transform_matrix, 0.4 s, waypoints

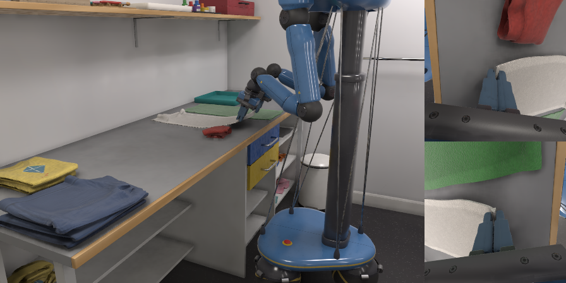R 345 -85 867, 41 0 -91, -91 0 -41, 6. L 344 126 868, 41 0 -91, 91 0 41, 4. Base. Camera -333 1706 1273, 45 -85 -29, -89 -46 -2
right matrix: -0.005 -0.913 0.407 0.345 -1.000 0.004 -0.004 -0.085 0.002 -0.407 -0.913 0.867; gripper: 0.006
left matrix: 0.000 0.913 0.407 0.344 1.000 -0.001 0.004 0.126 0.004 0.407 -0.913 0.868; gripper: 0.004
base: 0.000 0.000 0.000

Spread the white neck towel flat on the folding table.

right matrix: 0.001 -0.972 0.234 0.308 -1.000 -0.001 -0.002 -0.085 0.003 -0.234 -0.972 0.826; gripper: 0.008
left matrix: 0.000 0.972 0.235 0.308 1.000 0.001 -0.004 0.126 -0.004 0.235 -0.972 0.826; gripper: 0.001
